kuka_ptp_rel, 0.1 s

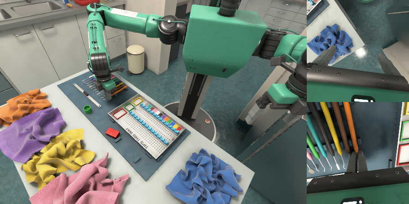R joints 57 96 -67 124 87 -80 59, 384 -491 26, 0 1 -100, 51 86 0, 4. L joints 109 35 -87 102 -72 100 -96, 540 127 251, 0 0 -100, -25 97 1, 110. Torso joints 561. Base. Camera 883 -165 598, -67 -12 -73, -22 97 5

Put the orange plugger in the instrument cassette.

R: PTP_REL {A1 0.16, A2 0.06, A3 0.26, A4 0.05, A5 0.28, A6 -0.35, A7 -0.03}
R: GRIP(1.4)
